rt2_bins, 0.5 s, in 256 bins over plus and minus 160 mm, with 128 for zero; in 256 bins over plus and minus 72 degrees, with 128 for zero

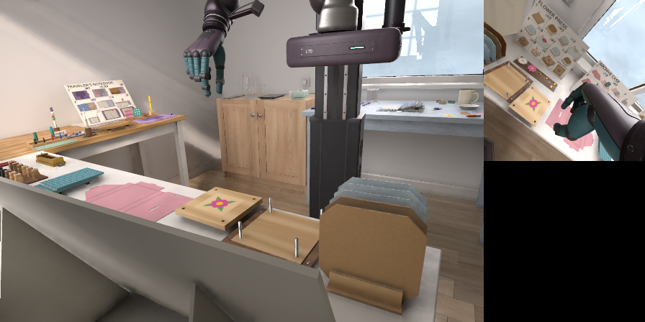R 376 -198 276, 0 0 -100, 100 0 0, 21, tips 15 18 125, 16 66 126, 6 44 74, -10 40 66, -21 39 60. Base. Camera 974 199 331, -83 -46 -31, -46 88 -6

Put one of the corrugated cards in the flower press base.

0 170 209 107 128 128 128 238 128 134 128 128 125 128 128 128 128 128 128 128 128 128 127 128 128 128
